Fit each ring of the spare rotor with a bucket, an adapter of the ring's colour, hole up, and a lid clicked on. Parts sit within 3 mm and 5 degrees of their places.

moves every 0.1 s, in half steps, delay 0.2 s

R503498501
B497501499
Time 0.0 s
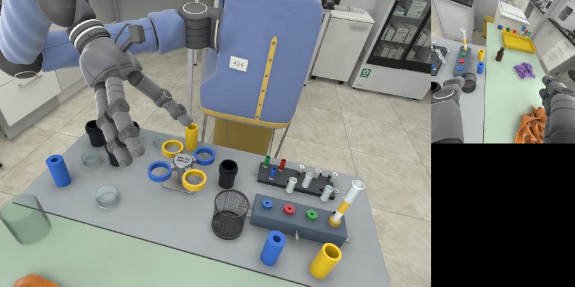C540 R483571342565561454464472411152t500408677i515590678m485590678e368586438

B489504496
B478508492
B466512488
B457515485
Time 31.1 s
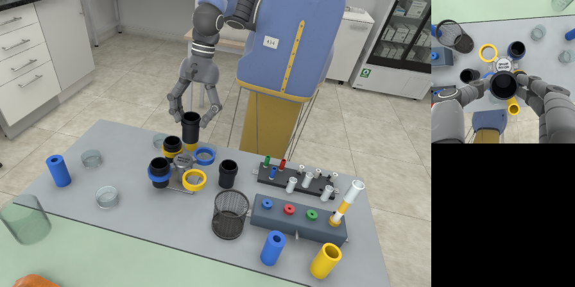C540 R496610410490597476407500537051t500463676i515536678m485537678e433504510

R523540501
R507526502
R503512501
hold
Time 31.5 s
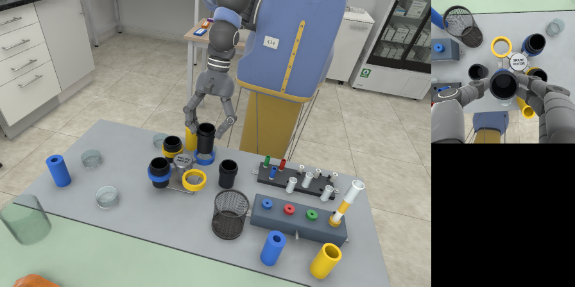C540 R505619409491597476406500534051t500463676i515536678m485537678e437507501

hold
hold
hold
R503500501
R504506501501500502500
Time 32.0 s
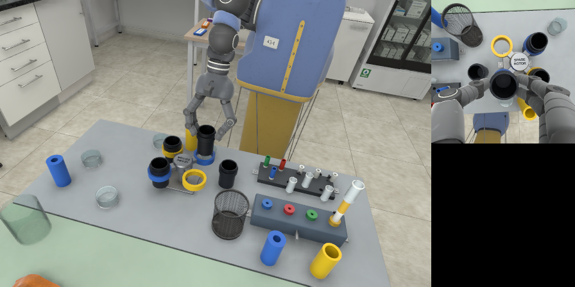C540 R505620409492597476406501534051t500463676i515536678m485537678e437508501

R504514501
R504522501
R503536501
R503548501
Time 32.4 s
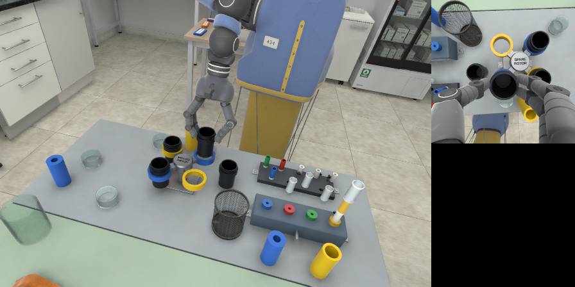C540 R505623409491597476406500534051t500463676i515536678m485537678e437509500

R503554501e493532483
R503552501e493530485
R503538501e495526489
R503524503e494520494
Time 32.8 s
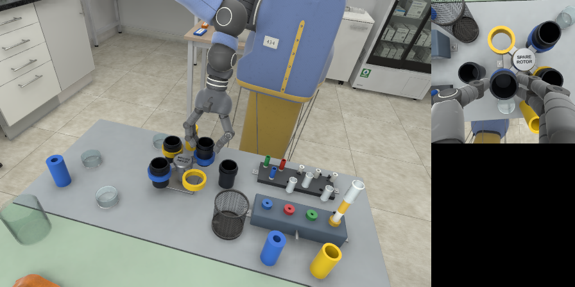C540 R505634409491597477406500534051t500463676i515536678m485537678e437514496

R503510503
hold
hold
hold
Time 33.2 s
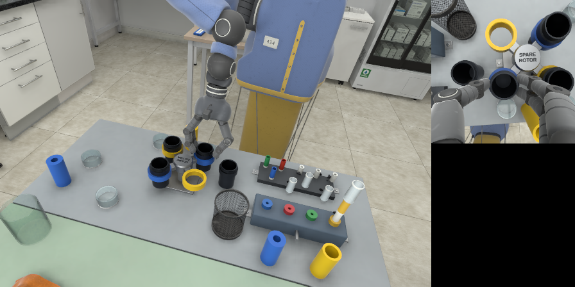C540 R505639409491597477406499534051t500463676i515536678m485537677e436517494

Rt500513497i500489498m500489498
Rt500504499i500496499m500496499
Rt500499500i500501500m500501500
Rt500498500i500502500m500502500
R503496501t500497500i500503500m500503500
R503492501t500496500i500504500m500504500
R504476499t500488500i500511500m500513500
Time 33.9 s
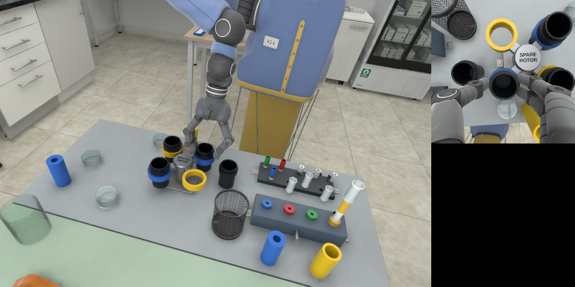C540 R505639409491597477406500534055t500461676i515538678m485539677e437517494

R506462498500498500500t500490500m500510501
R510458497500488500500i500507500m500506501
R513462496500476500500
R519466492500470500500
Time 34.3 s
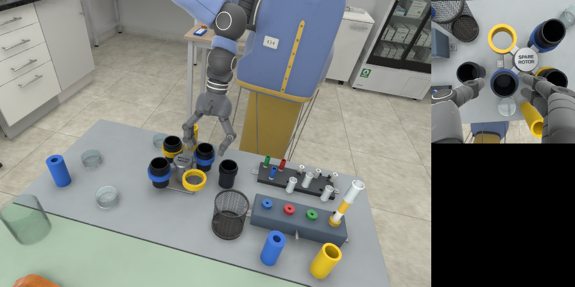C540 R506634409492597476406500533076t500451676i515548678m485549678e437515495

R524472488500468500500
R527480485500466500500e501496502
R530484482500464500500e502496499
R533488484500466500500e503502495
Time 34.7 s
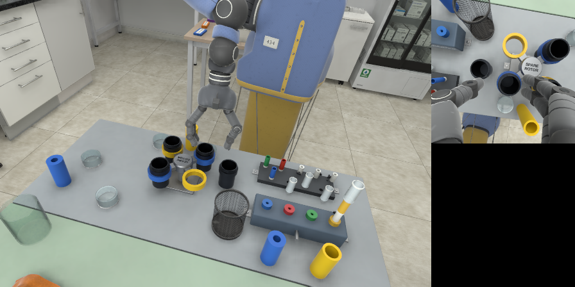C540 R509627406497597475401500511077t500450676i515549678m485550678e436513498

R533492484497466499500e502506493
R533496484499466498500
R533498484500466500500
R533502484500466500500
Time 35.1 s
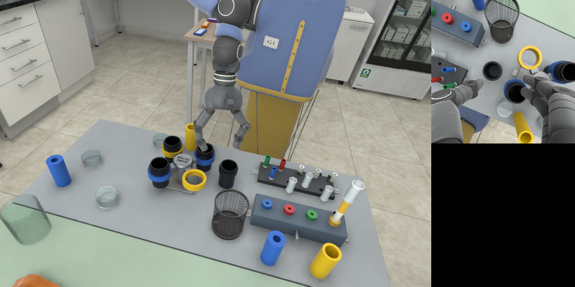C540 R516626403504597474401500485077t500450676i515549678m485549678e438512496

R531506484497464499500
R525512486499466498500
R518518490500470500500
R515522493500478500500
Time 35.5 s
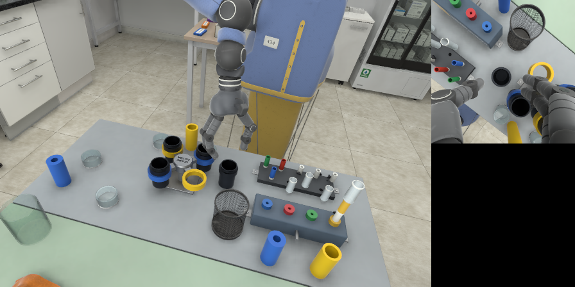C540 R522627399510597476408500460077t500450676i515549678m485549678e440513493

R510524499500488500500
R504516501500494500500
R503506501
R503500501
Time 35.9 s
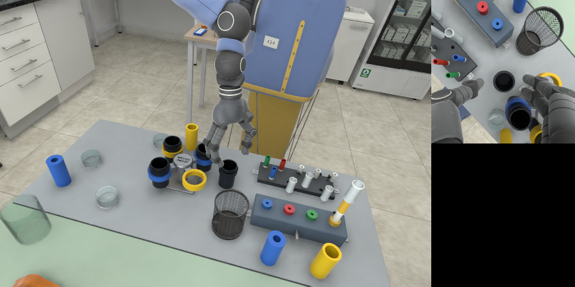C540 R524632398513597478415500448077t500450676i515549678m485549678e440516491

hold
hold
hold
R502516499t500505501i500495500m500495500
R500534500e496518493
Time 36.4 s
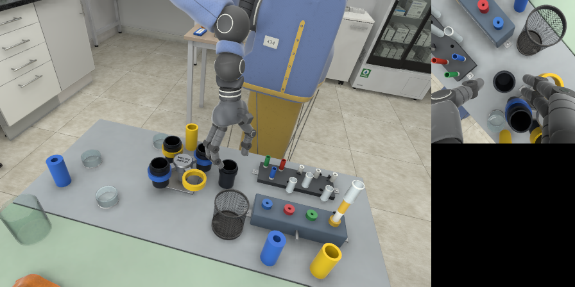C540 R524633398513597478415500447077t500450676i515549678m485549678e440517490

R500542500t500505500i500495500m500495500
R501540502t500505500i500495500m500495500
R503530501t500505500i500495500m500495500
R503518501t500505500i500495500m500495500
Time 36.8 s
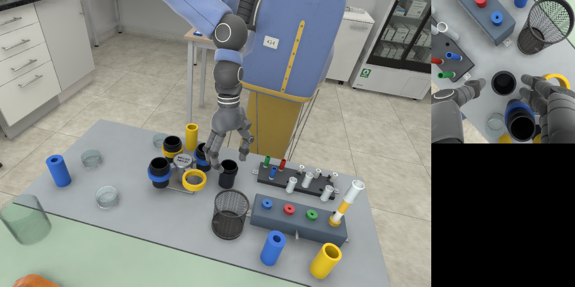C540 R524639397514597478415500447068t500454677i515545678m485545678e440519489

R503508501t500505500i500495500m500495500
Rt500505500i500495500m500495500
Rt500505500i500495500m500494500
Rt500501500i500499500m500499500
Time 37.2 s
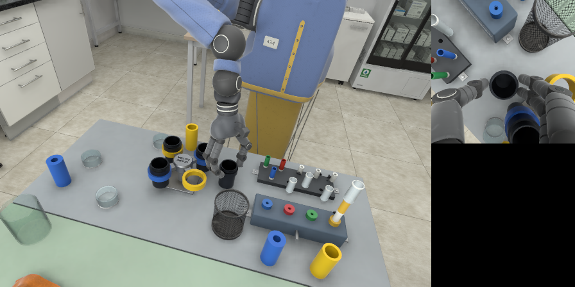C540 R524644398513597478415500447057t500460677i515539678m485540678e440522487

Rt500507498i500495499m500494499
Rt500514496i500490497m500489497
Rt500519495i500486497m500485497
hold
Rt500518495i500486497m500485496
